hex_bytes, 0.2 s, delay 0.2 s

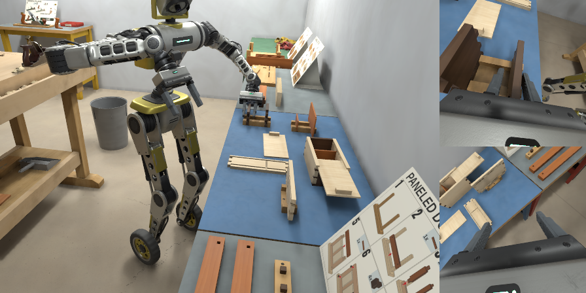R -85 355 941, 50 77 -40, -62 0 -78, 96. L 161 575 1447, -13 58 -81, -99 0 16, 37. Base. Camera 611, 2 46 89, 100 -4 0

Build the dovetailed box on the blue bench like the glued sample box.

800800800800800800218800800800800800800FEE800800800
